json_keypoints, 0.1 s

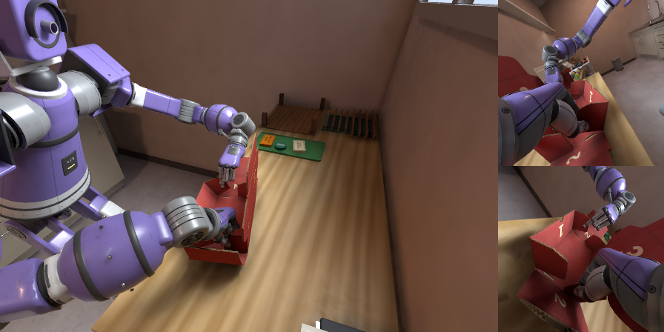R 559 -103 867, 28 1 -96, -2 100 1, 0, tips 16 40 124, 17 52 125, 6 45 63, -10 43 56. L 487 104 875, -12 -34 -93, 1 94 -34, 0, tips 17 -38 124, 17 -50 125, 6 -43 66, -10 -41 58. Base. Camera 691 -450 1372, -16 79 -59, 98 19 -2
{"right": {"points": [525.7, -103.8, 982.4, 559.1, -112.6, 867.1, 558.7, -92.6, 867.2], "thumb": [15.9, 40.2, 123.9], "index": [16.6, 51.6, 125.5], "middle": [6.1, 45.3, 62.9], "ring": [-9.9, 43.1, 55.7]}, "left": {"points": [501.0, 145.0, 987.1, 487.2, 113.8, 871.6, 487.1, 95.0, 878.4], "thumb": [16.6, -38.0, 123.9], "index": [17.3, -50.1, 125.0], "middle": [6.4, -43.4, 65.5], "ring": [-10.0, -41.0, 57.6]}, "base": [0.0, 0.0, 0.000]}

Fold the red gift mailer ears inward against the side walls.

{"right": {"points": [526.6, -103.8, 980.9, 559.6, -112.8, 865.5, 559.2, -92.6, 865.6], "thumb": [20.4, 69.3, 109.8], "index": [23.3, 22.4, 108.9], "middle": [6.1, 44.5, 63.6], "ring": [-9.9, 42.7, 56.1]}, "left": {"points": [505.4, 142.2, 980.6, 496.4, 114.7, 863.7, 496.2, 95.7, 869.9], "thumb": [18.5, -67.9, 109.4], "index": [22.0, -22.6, 109.8], "middle": [6.4, -43.3, 63.6], "ring": [-9.9, -41.2, 57.1]}, "base": [0.1, 0.1, 0.000]}
